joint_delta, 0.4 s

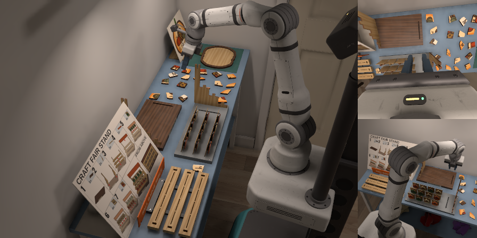R joints 22 15 100 9 53 -34, 569 -177 1052, 25 4 -97, 13 -99 0, 25. Torso joints 440. Camera 1 1181 2010, 31 -69 -65, -92 -40 -1

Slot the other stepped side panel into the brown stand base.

R587507510519497402500
